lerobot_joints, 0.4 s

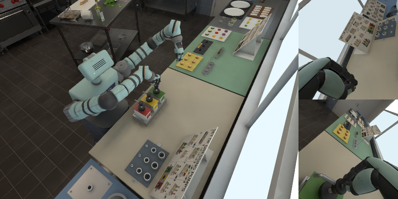R joints 137 18 -85 83 123 -56 43, 387 240 199, 0 0 -100, 34 94 0, 0, tips 12 38 103, 18 40 105, 5 40 104. L joints 96 95 -37 85 152 -117 31, 479 380 346, 0 0 -100, -81 58 0, 0, tips 13 -36 101, 20 -39 104, 5 -37 103. Torso joints 169. Base. Camera 828 -443 1019, -38 51 -77, 84 53 -7
{"right_j1.pos": 137.3, "right_j2.pos": 18.3, "right_j3.pos": -84.9, "right_j4.pos": 83.2, "right_j5.pos": 122.9, "right_j6.pos": -56.1, "right_j7.pos": 42.5, "right_grip.pos": 0, "right_thumb_x.pos": 11.8, "right_thumb_y.pos": 38.4, "right_thumb_z.pos": 103.2, "right_index_x.pos": 18.1, "right_index_y.pos": 40.4, "right_index_z.pos": 104.8, "right_middle_x.pos": 4.7, "right_middle_y.pos": 39.7, "right_middle_z.pos": 103.8, "left_j1.pos": 96.1, "left_j2.pos": 94.6, "left_j3.pos": -37.0, "left_j4.pos": 85.2, "left_j5.pos": 151.8, "left_j6.pos": -117.3, "left_j7.pos": 30.5, "left_grip.pos": 0, "left_thumb_x.pos": 13.0, "left_thumb_y.pos": -35.8, "left_thumb_z.pos": 101.0, "left_index_x.pos": 20.3, "left_index_y.pos": -38.5, "left_index_z.pos": 103.7, "left_middle_x.pos": 5.0, "left_middle_y.pos": -37.3, "left_middle_z.pos": 102.7, "t1.pos": 169.3, "forward.pos": 0.0, "left.pos": 0.0, "turn_left.pos": 0.0}

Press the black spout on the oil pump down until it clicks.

{"right_j1.pos": 137.3, "right_j2.pos": 18.2, "right_j3.pos": -84.9, "right_j4.pos": 83.1, "right_j5.pos": 122.9, "right_j6.pos": -56.2, "right_j7.pos": 42.6, "right_grip.pos": 0, "right_thumb_x.pos": 15.8, "right_thumb_y.pos": 57.5, "right_thumb_z.pos": 93.2, "right_index_x.pos": 16.3, "right_index_y.pos": 30.0, "right_index_z.pos": 99.8, "right_middle_x.pos": 4.0, "right_middle_y.pos": 30.9, "right_middle_z.pos": 98.3, "left_j1.pos": 96.1, "left_j2.pos": 94.6, "left_j3.pos": -37.0, "left_j4.pos": 85.2, "left_j5.pos": 151.8, "left_j6.pos": -117.3, "left_j7.pos": 30.6, "left_grip.pos": 0, "left_thumb_x.pos": 13.0, "left_thumb_y.pos": -29.8, "left_thumb_z.pos": 103.0, "left_index_x.pos": 20.3, "left_index_y.pos": -40.5, "left_index_z.pos": 104.7, "left_middle_x.pos": 5.0, "left_middle_y.pos": -40.3, "left_middle_z.pos": 104.7, "t1.pos": 169.4, "forward.pos": 0.2, "left.pos": 0.0, "turn_left.pos": 0.0}
